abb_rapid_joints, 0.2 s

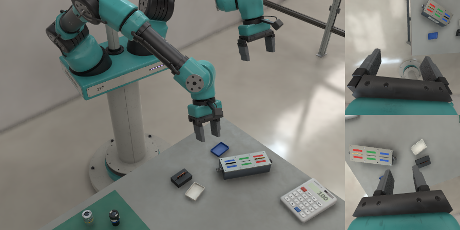R joints -14 52 77 129 -42 50, 741 -41 919, 42 -13 -90, -9 -99 10, 46. L joints -9 21 115 -45 31 -145, 625 254 1052, 39 -1 -92, -11 -99 -4, 94. Camera 1357 -553 1704, -64 40 -66, 54 84 -2
T_ROB_R: MoveAbsJ [-14.2,52.4,76.9,129.5,-42.3,49.7], vmax, fine, tool0;
T_ROB_R: g_MoveTo 45.9;
T_ROB_L: MoveAbsJ [-8.7,21.1,114.8,-45.2,30.8,-145.5], vmax, fine, tool0;
T_ROB_L: g_MoveTo 94.0;

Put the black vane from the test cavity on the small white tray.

T_ROB_R: MoveAbsJ [-15.2,57.5,70.0,127.5,-43.6,59.1], vmax, fine, tool0;
T_ROB_L: MoveAbsJ [-8.7,21.1,114.8,-45.1,30.8,-145.6], vmax, fine, tool0;
